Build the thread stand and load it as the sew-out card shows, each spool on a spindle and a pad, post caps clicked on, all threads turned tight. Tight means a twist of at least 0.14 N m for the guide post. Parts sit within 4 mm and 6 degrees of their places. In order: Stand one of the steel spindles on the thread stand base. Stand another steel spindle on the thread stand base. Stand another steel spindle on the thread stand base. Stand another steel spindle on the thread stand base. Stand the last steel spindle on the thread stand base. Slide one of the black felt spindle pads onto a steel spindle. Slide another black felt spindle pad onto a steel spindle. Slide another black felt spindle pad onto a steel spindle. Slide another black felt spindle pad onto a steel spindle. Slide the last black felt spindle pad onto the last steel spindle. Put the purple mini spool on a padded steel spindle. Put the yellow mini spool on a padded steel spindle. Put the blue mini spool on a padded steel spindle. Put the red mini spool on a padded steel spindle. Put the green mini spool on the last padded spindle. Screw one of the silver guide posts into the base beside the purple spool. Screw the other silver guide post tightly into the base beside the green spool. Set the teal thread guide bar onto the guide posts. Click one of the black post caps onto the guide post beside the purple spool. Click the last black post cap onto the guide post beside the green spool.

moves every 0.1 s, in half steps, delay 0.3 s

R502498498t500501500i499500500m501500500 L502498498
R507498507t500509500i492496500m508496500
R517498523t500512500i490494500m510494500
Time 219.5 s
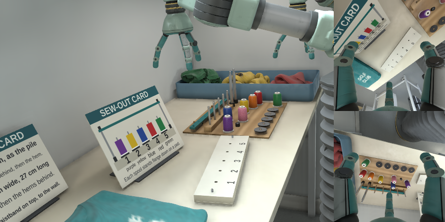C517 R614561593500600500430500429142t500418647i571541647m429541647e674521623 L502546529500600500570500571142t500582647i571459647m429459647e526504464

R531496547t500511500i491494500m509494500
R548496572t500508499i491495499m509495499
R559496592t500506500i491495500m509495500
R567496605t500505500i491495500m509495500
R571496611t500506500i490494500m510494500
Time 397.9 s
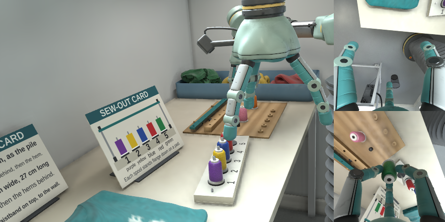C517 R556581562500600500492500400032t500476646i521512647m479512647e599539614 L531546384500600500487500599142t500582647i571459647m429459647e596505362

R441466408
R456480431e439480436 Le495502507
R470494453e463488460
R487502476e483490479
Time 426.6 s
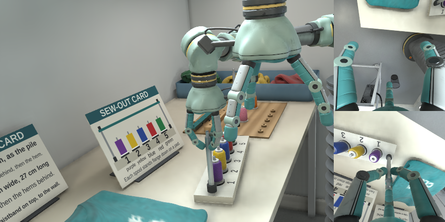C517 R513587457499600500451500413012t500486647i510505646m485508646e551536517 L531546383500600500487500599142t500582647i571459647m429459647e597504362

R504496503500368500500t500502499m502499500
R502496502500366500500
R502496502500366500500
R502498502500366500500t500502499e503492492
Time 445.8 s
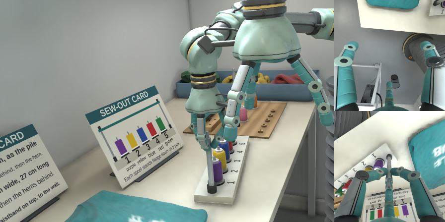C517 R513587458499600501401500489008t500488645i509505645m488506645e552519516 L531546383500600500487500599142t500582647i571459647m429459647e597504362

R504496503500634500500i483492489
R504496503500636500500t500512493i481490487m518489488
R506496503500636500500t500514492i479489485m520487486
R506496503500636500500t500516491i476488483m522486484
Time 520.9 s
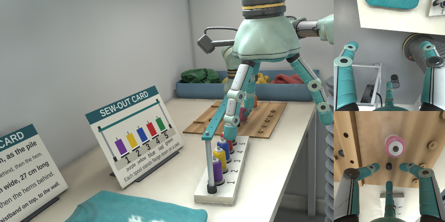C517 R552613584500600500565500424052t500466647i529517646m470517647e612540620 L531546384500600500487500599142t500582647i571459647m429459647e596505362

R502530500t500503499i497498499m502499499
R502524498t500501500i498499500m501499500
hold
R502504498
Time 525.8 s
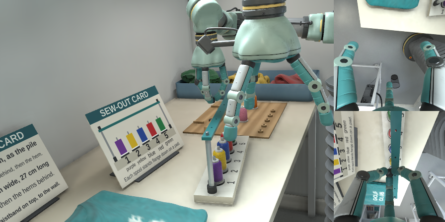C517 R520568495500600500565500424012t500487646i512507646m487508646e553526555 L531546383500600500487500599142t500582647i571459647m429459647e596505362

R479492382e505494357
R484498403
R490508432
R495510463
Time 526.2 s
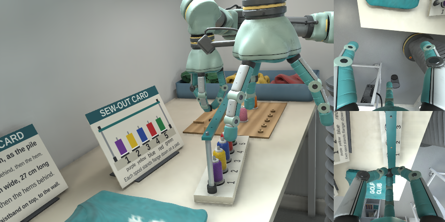C517 R516567472501600500565500424012t500487646i512507646m487508646e550523532 L531546383500600500487500599142t500582647i571459647m429459647e596505362

hold
R502500498
hold
hold
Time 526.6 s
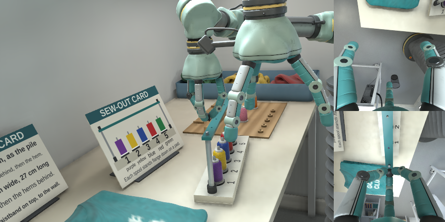C517 R513568458500600500565500424012t500487646i512507646m487508646e552523516 L531547383500600500487500599142t500582647i571459647m429459647e596505362

hold
hold
hold
R503498507
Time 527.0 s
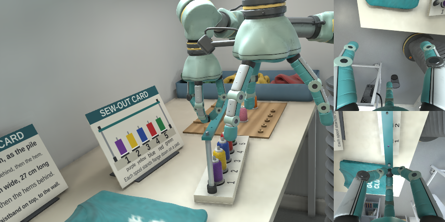C517 R513568458500600500565500424012t500487646i512507646m487508646e552523515 L531546383500600500487500599142t500582647i571459647m429459647e596505362

hold
hold
R503498505
hold
hold
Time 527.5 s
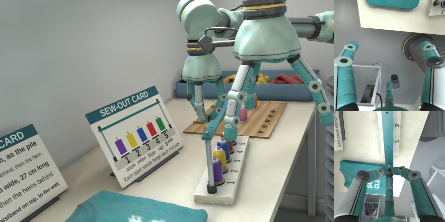C517 R513568458500600500565500424012t500487646i512507646m487508646e552524516 L531546383500600500487500599142t500582647i571459647m429459647e596505362

R504498503
R504504503
R504518503
R503526505
R501530504
R501524504
R502516502
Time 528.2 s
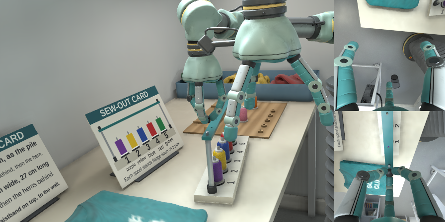C517 R513569458500600500565500424012t500487646i512507646m487508646e552524516 L531546383500600500487500599142t500582647i571459647m429459647e596505362

R504510503
R504506503
R503506505
R503506505
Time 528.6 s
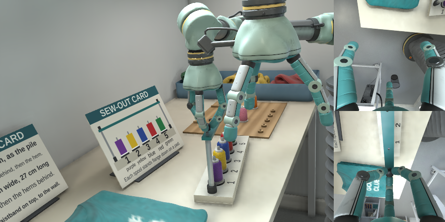C517 R513574458500600500565500424012t500487646i512507646m487508646e551528517 L531546383500600500487500599142t500582647i571459647m429459647e596505362

R504506503
R504504503
hold
hold
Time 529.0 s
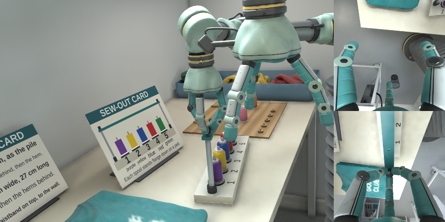C517 R513576458500600500565500424012t500487646i512507646m487508646e551529517 L531546383500600500487500599142t500582647i571459647m429459647e596505362

hold
R502500502t499519489i476487483m526485481
R502506502t499521488i475486482m527484480
R504512503t499521488
R504516503t499521488m528484480
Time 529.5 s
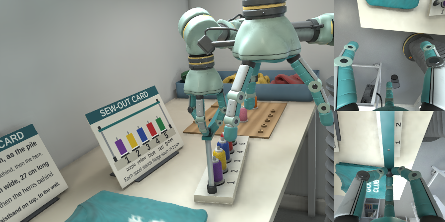C517 R513576458500600500565500424012t500487646i512507646m487508646e551529517 L531546383500600500487500599142t500582647i571459647m429459647e596505362

R504520503
R504522503
R502522502
Rt500521487i475485481m527485480
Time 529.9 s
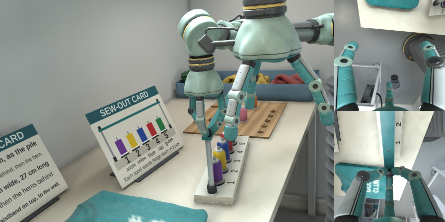C517 R513577458500600500565500424011t500487646i511507646m487507646e551530517 L531546383500600500487500599142t500582647i571459647m429459647e596505362

R504512503
R504504503
R504496503
R504492503
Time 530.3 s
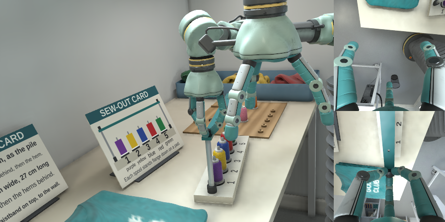C517 R513578458499600499565500424011t500488646i511507645m487507646e551531517 L531546383500600500487500599142t500582647i571459647m429459647e596505362

R504492503
hold
hold
hold
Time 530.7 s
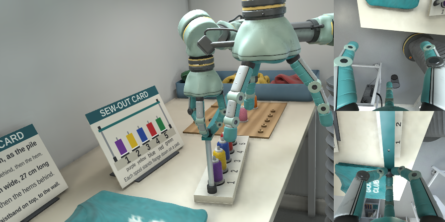C517 R513577458500600500565500424011t500487646i512506645m487507646e551530517 L531547383500600500487500599142t500582647i571459647m429459647e596505362

hold
R504492503t500511495i486492492m514492492
R504486503t500499500i499500500m501500500
R503472505t500499500i501501500m499501500
R503458510t500498499i502501499m498501499
R502456543500498500500t500497499i503501499m498501499
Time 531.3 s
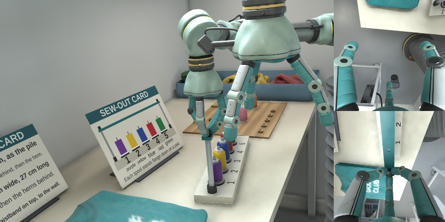C517 R513577458500600500565500424012t500487646i512507646m487508646e551530517 L531546383500600500487500599142t500582647i571459647m429459647e596505362

R502470583500496500500t500493500i506503500m495503500
R499494617500494500500t500494501i505503501
R501514634500492500500t500496501m497502501
R500528637500490500500e502532624
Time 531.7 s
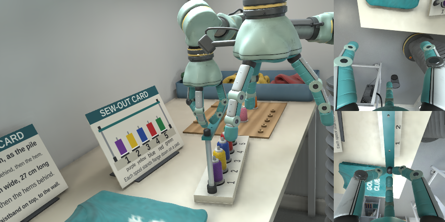C517 R513571461500600500565500424018t500483646i515508645m484509646e551526519 L531546383500600500487500599142t500582647i571459647m429459647e597505362

R502532638500488500500t500499500i501501500e509534621
R502532638500488500500
R502532638500488498500
R502532638500488498500
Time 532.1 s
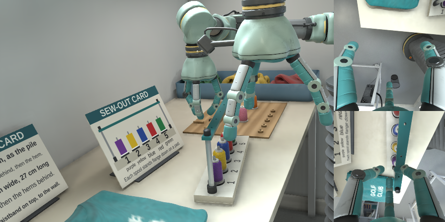C517 R512573481499600500568500427027t500478647i518510646m481511646e550528540 L531546383500600500487500599142t500582647i571459647m429459647e596505362

R504534638500488498500
R506532638500488500500
R508532639500488500500
R510532637500486500500
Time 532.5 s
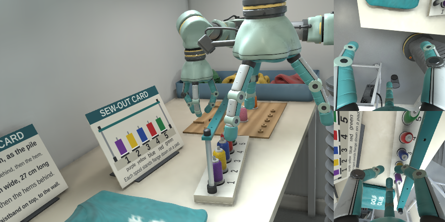C517 R512579507500600499574500433028t500478646i519511646m481511647e554532560 L531546383500600500487500599142t500582647i571459647m429459647e596505362

R512532635500486500500
R514532636502486500500
R518532636502488500500
R521532634500488500500
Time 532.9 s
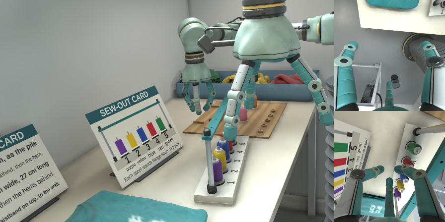C517 R513585530500600499579500439028t500478646i519511646m481511647e562535579 L531546383500600500487500599142t500582647i571459647m429459647e596505362

R523532635500488500500
R523532635500488500500
R525532635502488500500
R527532633500488500500
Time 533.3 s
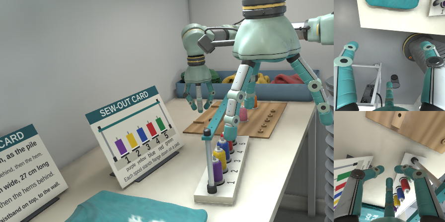C517 R516591553500600499583500445028t500478646i519511646m481511647e572537593 L531546383500600500487500599142t500582647i571459647m429459647e596505362

R527530631500488500500
R527532631500488500500
R527536629502490500500
R525548619502492500500
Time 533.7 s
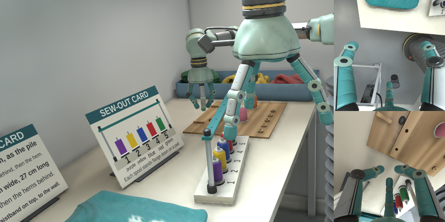C517 R519597577500600499587500451028t500478646i519511646m481511647e583539604 L531546384500600500487500599142t500582647i571459647m429459647e596505362

R521556602502492500500
R514556569
R509548538
R506530513
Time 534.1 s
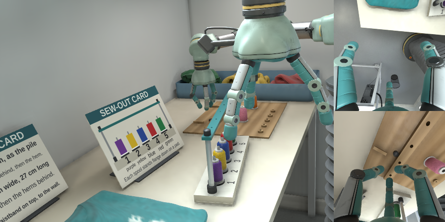C517 R524605598500600499590499456028t500478646i519511646m481511647e592540610 L531546384500600500487500599142t500582647i571459647m429459647e596505362

hold
hold
hold
hold
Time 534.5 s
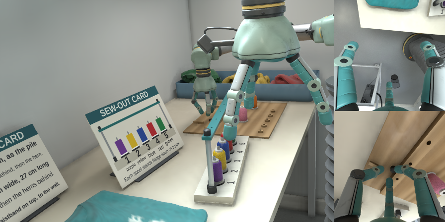C517 R525613605500600500591500458028t500478646i519511646m481511647e595543611 L531546384500600500487500599142t500582647i571459647m429459647e596505362

hold
R501496496
R501496494
hold
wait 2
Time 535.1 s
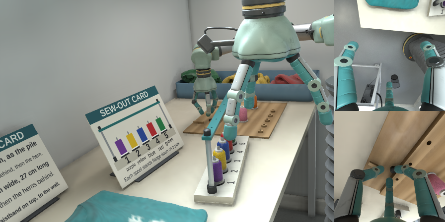C517 R525613605500600500591500458028t500478646i519511646m481511647e595543612 L531546384500600500487500599142t500582647i571459647m429459647e596505362

R502504498
R500514498
R500526498
R500530498
R502528498
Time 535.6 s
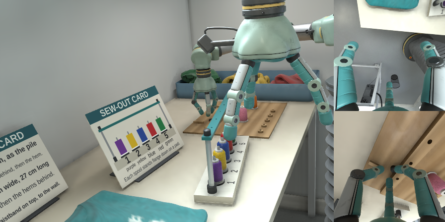C517 R525613605500600500591500458028t500478646i519511646m481511647e595543611 L531546384500600500487500599142t500582647i571459647m429459647e596505362

R502522498
R502514498
hold
hold
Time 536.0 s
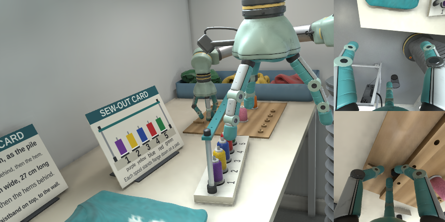C517 R524618605500600500591500458028t500478646i519511646m481511647e594545611 L531546384500600500487500599142t500582647i571459647m429459647e596505362

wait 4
R504498501
hold
Rm499501500
hold
R502498498
hold
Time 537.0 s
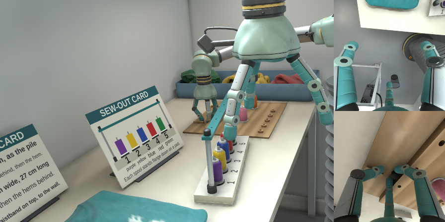C517 R524620605500600500591500458028t500478646i519511646m481511647e594546611 L531546384500600500487500599142t500582647i571459647m429459647e596505362

Rt500505500i497498500m504498500
R505498497
Ri496498500m504498500
Ri498499499m503499499
Rt500505498i494496497m507497497
Rt500506497i492496496m508496496
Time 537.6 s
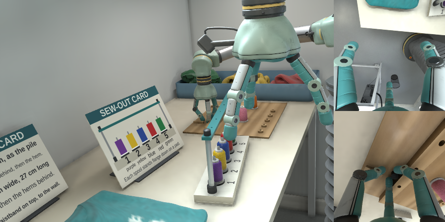C517 R525621605500600500591500458021t500482646i517510646m483509646e594546611 L531546384500600500487500599142t500582647i571459647m429459647e596505362

Ri493496497
hold
Rt500501500m506499498
hold
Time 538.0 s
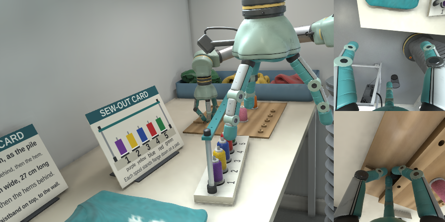C517 R525621605500600500591500458012t500487644i514507645m486506645e594546611 L531546384500600500487500599142t500582647i571459647m429459647e596505362

R502496500
R501496504
R499496510t500494503i501503502m499504502
R495496518i501504503m499505503
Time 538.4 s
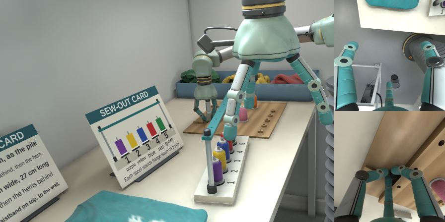C517 R525621605500600500591500458011t500489644i514506645m486505645e594546611 L531546384500600500487500599142t500582647i571459647m429459647e596505362

R493496523m499505502
R494496525i500502502
R495498523i500500499m500500499
R497496518i500499499m500498499
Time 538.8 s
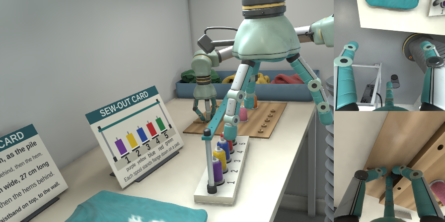C517 R524621607500600500591500458018t500484646i515509647m485509647e594546610 L531546384500600500487500599142t500582647i571459647m429459647e596505362

R498496512
hold
hold
hold
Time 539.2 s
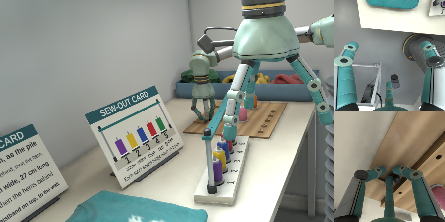C517 R523621611500600500591500458018t500483647i515509647m485509647e592547610 L531546384500600500487500599142t500582647i571459647m429459647e596505362

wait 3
R500496498
hold
hold
R502496498
hold
hold
